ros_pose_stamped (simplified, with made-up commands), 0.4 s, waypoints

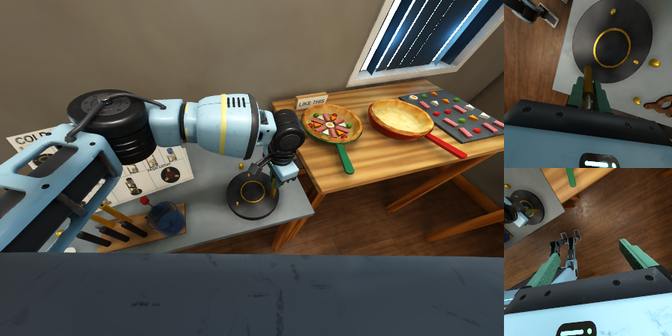R 335 -369 1268, 0 0 -100, 0 -100 0, 110. L 448 -70 897, 0 0 -100, 91 41 0, 18. Base. Head 1 54. Camera 163 1 1353, 59 1 -80, 1 -100 0
right_pose: {position: {x: 0.3353, y: -0.3691, z: 1.2677}, orientation: {x: 1.000, y: 0.000, z: 0.000, w: 0.000}}
right_gripper: {position: 0.1100}
left_pose: {position: {x: 0.4478, y: -0.0704, z: 0.8965}, orientation: {x: -0.545, y: -0.838, z: 0.000, w: 0.001}}
left_gripper: {position: 0.0176}
base: {forward: 0.0000, left: 0.0000, turn_left: 0.000}
head: {pan: 0.009, tilt: 0.934}

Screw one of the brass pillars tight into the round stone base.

right_pose: {position: {x: 0.3353, y: -0.3691, z: 1.2678}, orientation: {x: 1.000, y: 0.000, z: 0.000, w: 0.000}}
left_pose: {position: {x: 0.4477, y: -0.0704, z: 0.8971}, orientation: {x: -0.545, y: -0.839, z: 0.000, w: 0.001}}
left_gripper: {position: 0.0326}
base: {forward: 0.0000, left: -0.0004, turn_left: 0.000}
